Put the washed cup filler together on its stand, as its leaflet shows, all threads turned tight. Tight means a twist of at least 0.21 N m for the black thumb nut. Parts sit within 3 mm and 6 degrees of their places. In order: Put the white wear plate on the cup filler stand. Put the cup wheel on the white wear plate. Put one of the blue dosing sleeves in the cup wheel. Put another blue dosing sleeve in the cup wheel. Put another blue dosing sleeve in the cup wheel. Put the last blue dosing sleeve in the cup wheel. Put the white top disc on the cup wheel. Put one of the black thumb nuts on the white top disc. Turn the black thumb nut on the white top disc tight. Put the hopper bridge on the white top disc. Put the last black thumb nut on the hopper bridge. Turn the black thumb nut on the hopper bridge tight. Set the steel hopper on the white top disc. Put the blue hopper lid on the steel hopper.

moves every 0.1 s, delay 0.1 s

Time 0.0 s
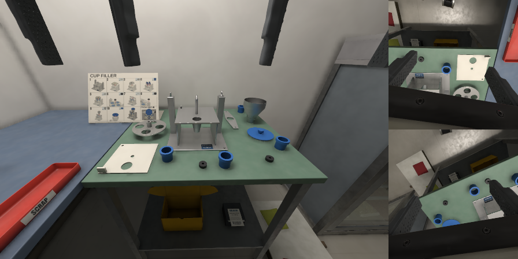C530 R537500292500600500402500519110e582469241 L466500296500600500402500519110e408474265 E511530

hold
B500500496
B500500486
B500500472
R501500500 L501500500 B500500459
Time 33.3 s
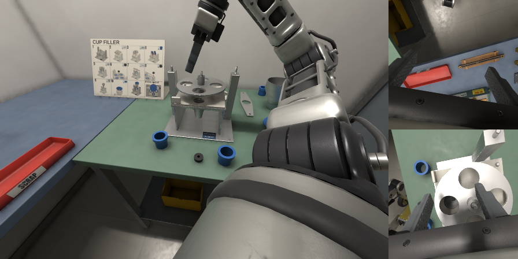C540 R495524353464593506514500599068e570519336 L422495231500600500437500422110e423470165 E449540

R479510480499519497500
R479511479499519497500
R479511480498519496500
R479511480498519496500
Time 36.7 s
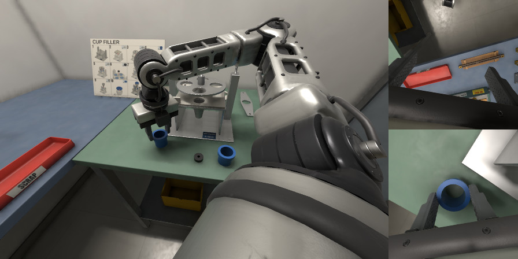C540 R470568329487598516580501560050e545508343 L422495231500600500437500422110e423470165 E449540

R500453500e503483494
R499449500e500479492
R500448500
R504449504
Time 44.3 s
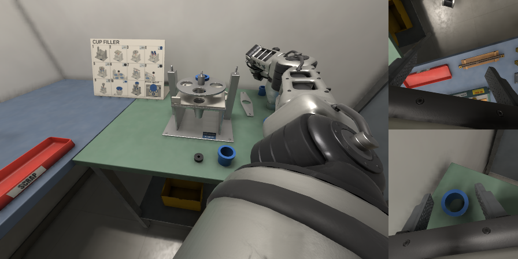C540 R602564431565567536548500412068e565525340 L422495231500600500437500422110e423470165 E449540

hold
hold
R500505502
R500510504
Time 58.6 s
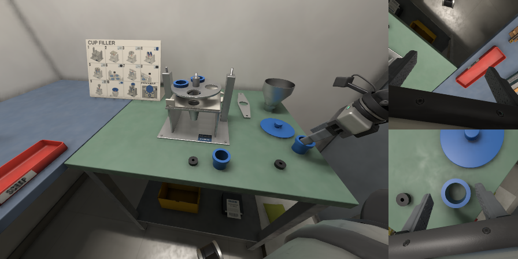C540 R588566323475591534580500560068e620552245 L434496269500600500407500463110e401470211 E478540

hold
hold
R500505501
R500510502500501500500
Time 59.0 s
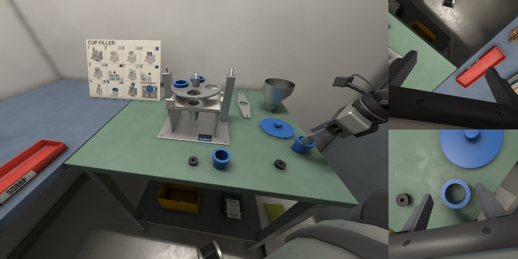C540 R588566323475591534580500560068e620552245 L434496269500600500407500463110e401470211 E478540

R501512501
R500511500
R500507500
hold
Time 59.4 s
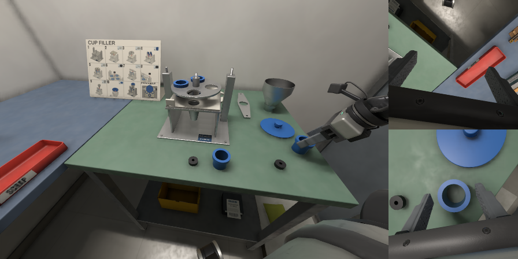C540 R589571324475591534581500559068e620553243 L434496269500600500407500463110e401470211 E478540

hold
R500500500500500500474
hold
hold
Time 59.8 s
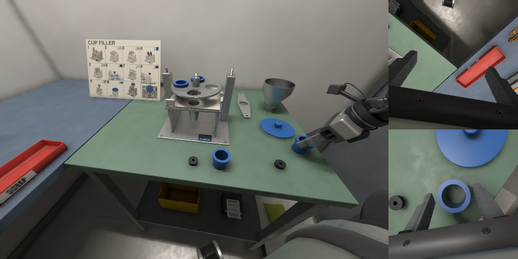C540 R589571324475591534581500559050e620553243 L434496269500600500407500463110e401470211 E478540

hold
hold
R500500500500500500492
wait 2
R497488501
R492475504500499500500e504493519
R479467509500497500500e505486533
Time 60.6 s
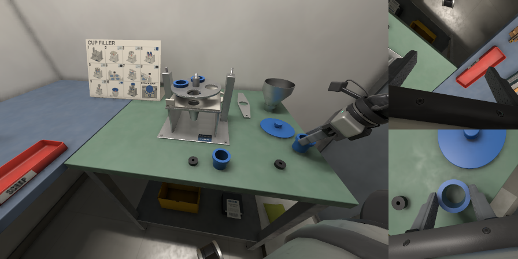C540 R588568324475591534581500559049e620552243 L434496269500600500407500463110e401470211 E478540

R468466514500495500500e505479540
R461467517500495500500e503472544
R458469518500494500500e500470545
R457470518500494501500
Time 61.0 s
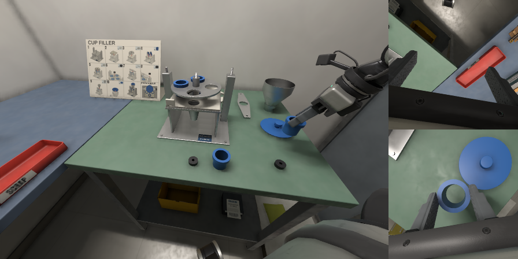C540 R574554330473591532577500564049e622544259 L434496269500600500407500463110e401470211 E478540

R457471518500494501500
R457471519500495500500
R457471519501495500500
R457471518501494500500
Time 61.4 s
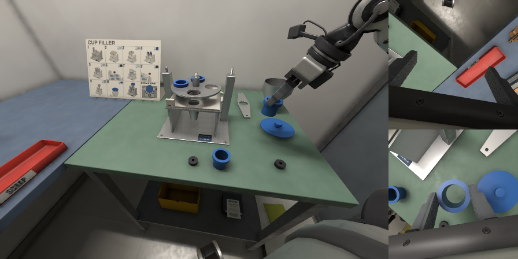C540 R555541338471591529571500571049e619529278 L434496269500600500407500463110e401470211 E478540

R457471518500494501500
R456471518500494501500
R457472519501494500500e469468530
R456474519501494500500e466469527
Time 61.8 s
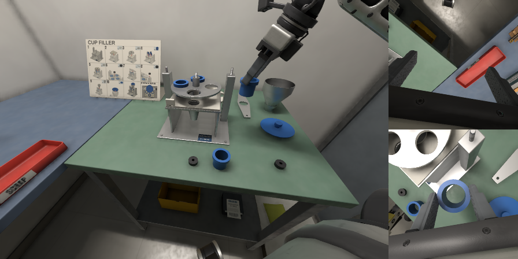C540 R537529346468591526564501577049e609515294 L434496269500600500407500463110e401470211 E478540

R455476519501494501500e464472525
R455487519500494501500
R459499518500495500500
R474513511501497500500
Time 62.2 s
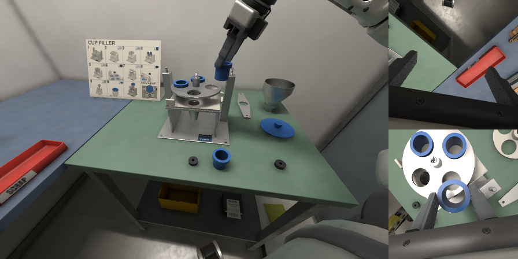C540 R518521354465591523557501582049e593504306 L434496269500600500407500463110e401470211 E478540

R490520504
R500516501
R501506500
hold
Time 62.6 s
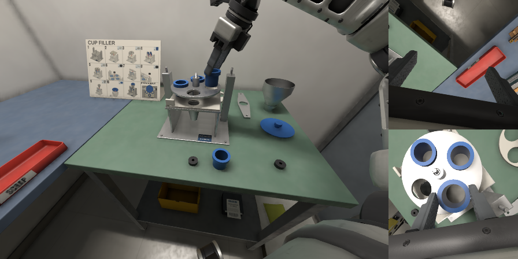C540 R513527356465591524556500583049e589505309 L434496269500600500407500463110e401470211 E478540

hold
R500500500
R499502500
R499506500
R500509500
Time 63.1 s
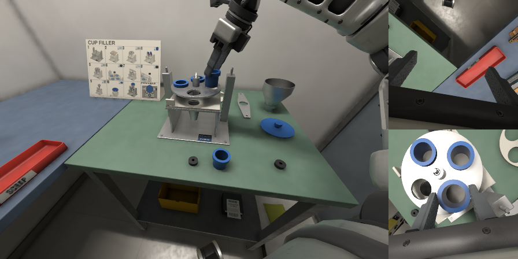C540 R513528356465591524556500583049e590505309 L434496269500600500407500463110e401470211 E478540

R501506500499500500500
hold
hold
R500508500
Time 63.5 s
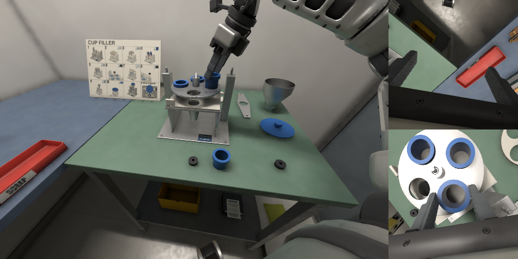C540 R513530356465591523556500583049e590506309 L434496269500600500407500463110e401470211 E478540

R500515500
R500518500
R500515500
R500509500
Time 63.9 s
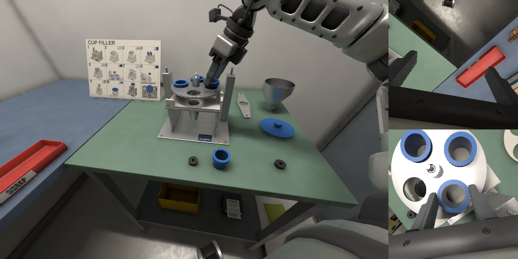C540 R513536356465591523556500583049e591508309 L434496269500600500407500463110e401470211 E478540

hold
R500500500
hold
R500500500500500500512
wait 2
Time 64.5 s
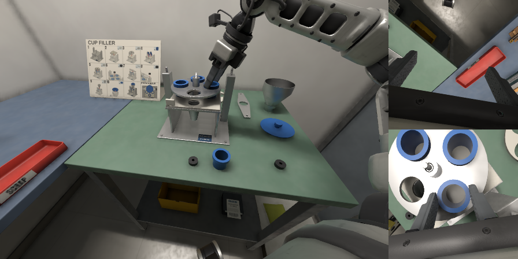C540 R513538356465591523556500583058e592509309 L434496269500600500407500463110e401470211 E478540

hold
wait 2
R500487499500499500500
R500475496500497500500
R501474485501492500500e501490495
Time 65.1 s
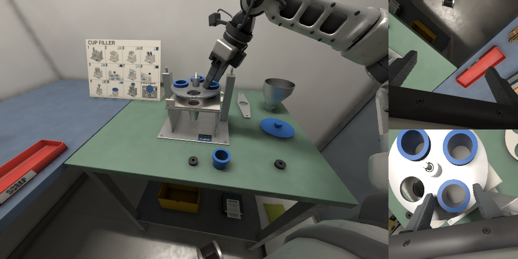C540 R513536356465591523555501583061e591508309 L434496269500600500407500463110e401470211 E478540

R502482474500486500507
R504493468500482500500
R503503467500481500500
R503508467499481500500
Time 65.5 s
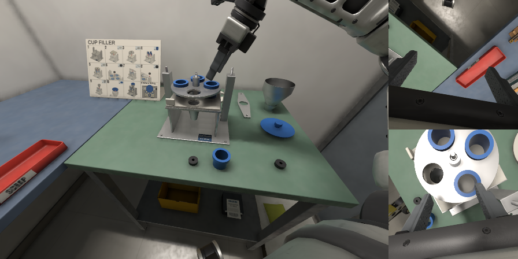C540 R514527347461591517539500592068e594506307 L434495269500600500407500463110e401470211 E478540

R503509467499481500500
R504510467500481500500
R504512467500481500500
R504520467499481500500
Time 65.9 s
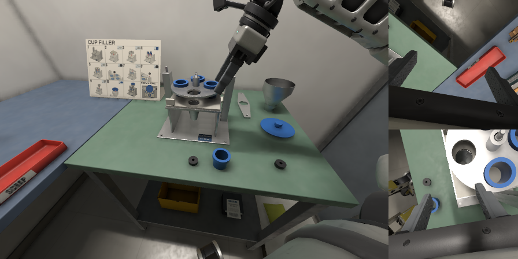C540 R515531333458591505512500599068e599510304 L434495269500600500407500463110e401470211 E478540

R504529467499481500500
R504538468499481500500e514512489
R503543470500483500500e514514489
R503546473500484500500e511515491
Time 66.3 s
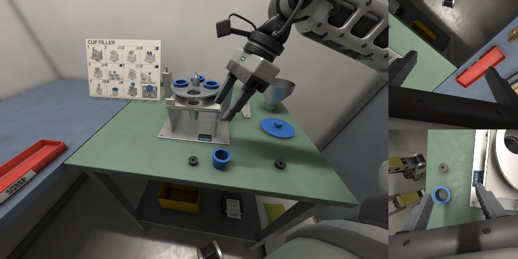C540 R517543319458591493484500599068e604516300 L434495269500600500407500463110e401470211 E478540

R504547476499486500500
R503539483499491500500
R501529491500495500500
R500516497
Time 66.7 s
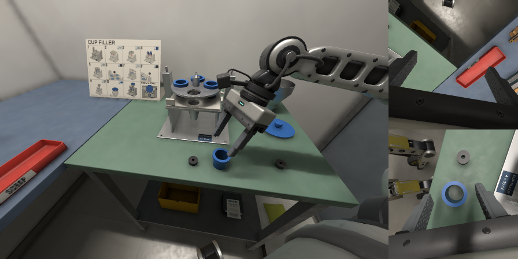C540 R518562308460591485465501594068e608522296 L434495269500600500407500463110e401470211 E478540

R500505499
hold
hold
R500505502
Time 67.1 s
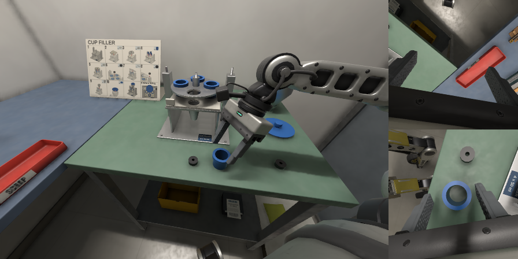C540 R518566307461591484463500593068e609523296 L434495269500600500407500463110e401470211 E478540

R500510503
R501513503
R501511501
R500507500
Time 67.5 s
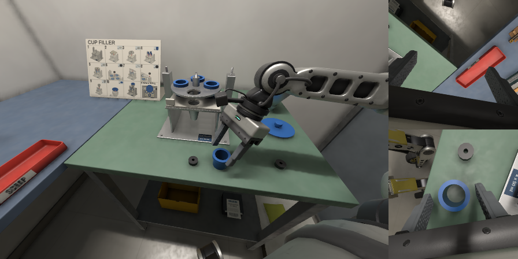C540 R518570308461591484463501593068e609524296 L434495269500600500407500463110e401470211 E478540

hold
hold
R500500500500500500474
hold
